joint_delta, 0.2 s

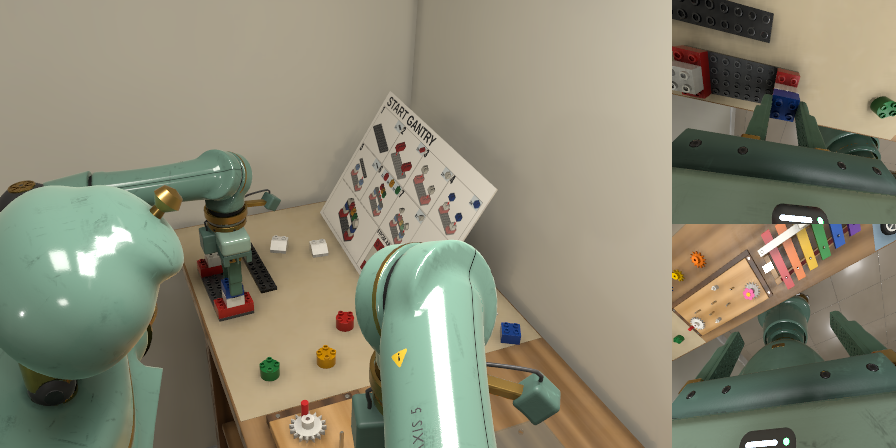R joints 138 27 -85 105 -99 126 -141, 403 -84 319, 0 0 -100, 0 -100 0, 110. L joints 117 126 -99 123 123 -117 52, 235 557 68, 1 0 -100, 29 -96 0, 30. Torso joints 214. Base. Camera 304 -441 821, 9 84 -54, 99 -10 1

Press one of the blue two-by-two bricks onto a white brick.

R500495498495499501499500 L511500471493474521485470 B500500500
